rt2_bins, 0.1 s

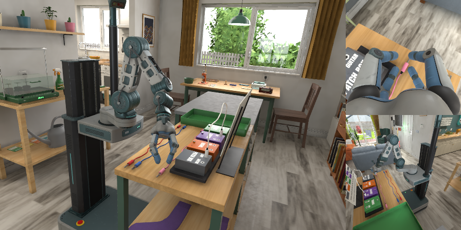R 526 -229 69, 35 -55 -76, -88 10 -47, 42, tips 0 -31 157, 31 0 158, 0 31 157, -30 0 157. Base. Camera 899 -949 517, -41 86 -31, 89 45 6

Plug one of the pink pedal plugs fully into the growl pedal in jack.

0 128 128 125 128 128 128 187 128 128 128 128 128 128 128 128 128 128 128 128 128 128 128
